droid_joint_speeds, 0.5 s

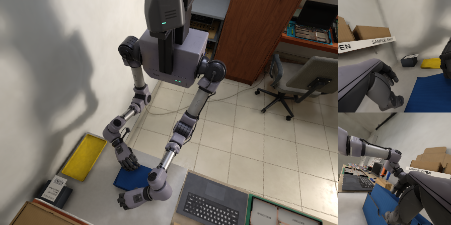R joints 2 -8 113 56 -72 -39, 483 -27 939, 17 64 -75, 62 52 59, 44, tips 14 13 124, 23 72 125, 5 73 125, -13 73 122, -34 73 109. L joints 34 -11 69 44 -68 -39, 644 -9 925, 3 -51 -86, -68 62 -39, 34, tips 15 -20 125, 22 -69 126, 5 -69 125, -13 -69 122, -33 -70 109. Torso joints 487. Base. Camera 713 234 1921, -51 -18 -84, -35 94 1

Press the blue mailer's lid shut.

[-0.29, 0.42, 0.34, -0.06, 0.65, 0.23, 0.67, 0.002, 0.016, 0.000, 0.001, 0.000, 0.000, 0.000, -0.006, 0.000, 0.001, -0.009, 0.000, 0.002, -0.009, 0.000, -0.52, 0.07, 0.91, 0.24, -0.32, 0.11, 0.70, 0.001, -0.011, -0.001, 0.000, 0.000, 0.000, 0.000, 0.000, 0.000, 0.000, 0.000, 0.000, 0.000, 0.000, 0.000, 0.000, 0.000, 0.000, 0.000]
